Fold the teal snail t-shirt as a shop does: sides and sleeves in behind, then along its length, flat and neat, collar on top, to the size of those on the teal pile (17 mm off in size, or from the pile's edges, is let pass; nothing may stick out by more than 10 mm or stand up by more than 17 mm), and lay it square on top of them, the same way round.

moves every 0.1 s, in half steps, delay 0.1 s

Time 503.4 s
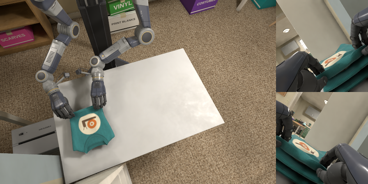C568 R417717302542576451537436432003t517543622i519562626m504561626r487553621l473555609e407681415 L448717313500576435486565575002t517457621i519439625m503440625r487445622l472443610e512674403

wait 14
Rt502523488i501480492 Lt502479490i501519493
Rt501513494i501486495m500493497r500503501l499503500 Lt501488495i501513496m501504498r500497500l500498500
Rt499497500i501495498m500499499r500508501l500506500 Lt499503501i501504499m501500500r500493500l500494500
Rt498488502i500501499m500502499r500508500l500506500 Lt498512503i499499500m500497501r500492500
Rt498488502r500507500l500507500 Lt498512503l500494500
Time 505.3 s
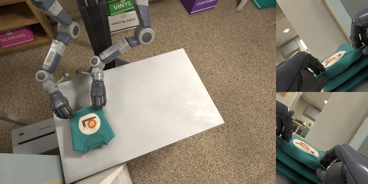C568 R417717302542576451537436432004t517542623i521561626m504561626r487556622l472557609e407681415 L448717313500576435486565575004t517458622i521439626m504439625r487443622l472441610e512674403

Rt498489502i500503500l500506500 Lt498511502i500498500
Rt498490502r500502500l500504500 Lt498510502m500499500
Rt498491501i501500500 Lt498510502
Rt498489501i500502500m500502500r500503500l500503500 Lt498511501i500498500m500498500r500497500l501497500
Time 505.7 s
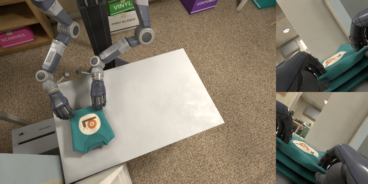C568 R417717302542576451537436432015t516533624i521563625m504563625r487563622l472565609e407681415 L448717313500576435486565575014t516467624i521437625m504437626r487437622l472435610e512674403

R501500504t499489501 L501500504t498511501i500498500e503496493
R499498506t499487501i500504500m500504500r500504500l500504500 L499498506t498513501i500496500m500496500r500495500l500495500e504498495
R499494506t500495500 L499496506t498512501
R499494506t501500500i500504500m500505500r500504500l500504500 L498498508t499514500i500495500m500495500r500496500l500496500
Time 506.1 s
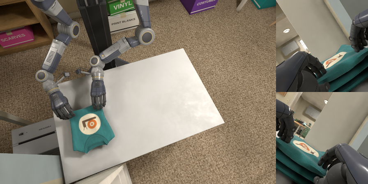C568 R417717303542577451537436432028t514522625i521565625m504565625r487566622l472568609e407681415 L448716314500576435486565575022t515472624i521435625m504435626r487434622l473432610e512674402

R500494507t501503499 L500494507t501503500
R499494506t501500500i500504500m500504500r500505500l500505500 L499494506t501498500i500495500m500496500r500496500l500496500
R499494506i500503500 L499494506t501495500i500497500
R499494506t500497500i500505500m500504500r500505500l500505500 L499494506t501499500i500496500m500496500r500495500l500495500
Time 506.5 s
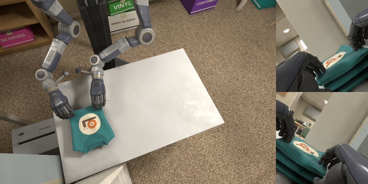C568 R417716304542576451537436432033t515522624i521570625m504570625r487570622l472572609e408681416 L448716315500576435486564575037t514482625i521430625m504430626r487430622l473428610e512674403

R499494506r500503500l500503500 L499496506
R499494506t500496500i500505500m500505500r500504500l500504500 L500496507t500504500i500496500m500495500r500496500l500495500
R497494507i500503500 L500494507i500497500
R498494508t500497500i500503500m500503500r500503500l500503500 L499494506i500497500m500497500r500497500
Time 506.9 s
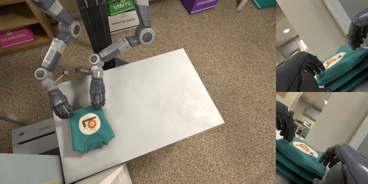C568 R416715304542576451537436432040t515519624i521575625m504575625r487575622l472577609e408681416 L447715316500576435486564575040t515481625i521426626m504425626r487425622l472422610e512675403

R498492508t500498500 L498492508
R498488508t500498500i500502500m500502500r500502500l500502500 L498486511t500502500i500498500m500498500r501498500l500498500
R498482511 L498482511
R496478512t500498500i500502500m500502500r500502500l500502500 L499480513t500502500i500498500m500498500r500498500
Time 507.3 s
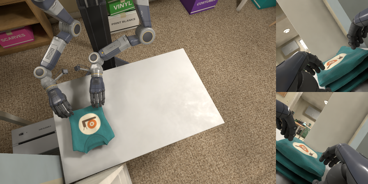C568 R415713306541577451537436432047t515516624i521578625m504578625r487578622l472580609e409681418 L447713317500576435486564575046t515484625i521423626m504422626r487422622l472420610e513675404

R494476513i500501500 L498476516
R494476513t500498500i500502500m500501500r500502500l500502500 L497474514t501502500i500498500m500498500r500498500l500498499
R496474512i500501500m500501500 L499474513
R496472508t500498500i500502500m500502500r500502500 L501474509t500502500i500498500r500498500l500498500
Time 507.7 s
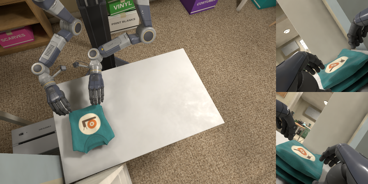C568 R414708308541577451537436432050t515514624i521580625m504580625r487580622l472582609e410680420 L446708320500576435486564575050t515486625i521421625m504420626r487420622l472418609e514676406

R495474503l500501500 L503474505
R497474502503500501500t500498500i500502500m500502500r500502500l500502500 L503474505503500501500t500502500i500498500m500498500r500498500l500498500
R497472499504500502500 L505472504506500501500e507496496
R497472499505502504500t500498500i500502500m500502500 L506472501506500501500t500502500i500498500r500498500
